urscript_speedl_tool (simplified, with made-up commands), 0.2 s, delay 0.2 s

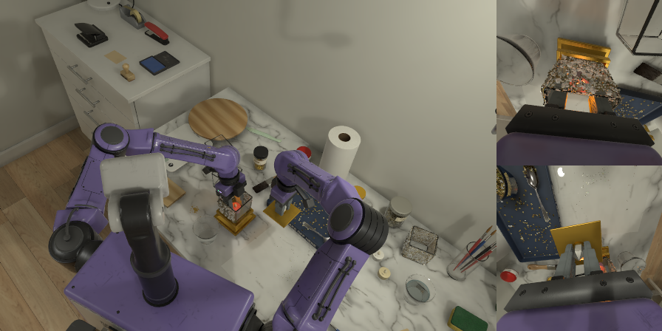R 156 1019 676, 0 100 0, -67 0 -74, 20. L 9 1117 746, 15 98 -14, 67 0 74, 38. Base. Camera 1954, 4 77 64, 100 -5 0

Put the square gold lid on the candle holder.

right: speedl(in_tool([0.000, 0.000, 0.000, 0.00, 0.00, 0.00]), a=5)
right: rq_move(255)
left: speedl(in_tool([-0.008, 0.000, -0.020, 0.00, 0.00, 0.00]), a=5)
left: rq_move(143)
set_base([0.000, 0.000, 0.00])
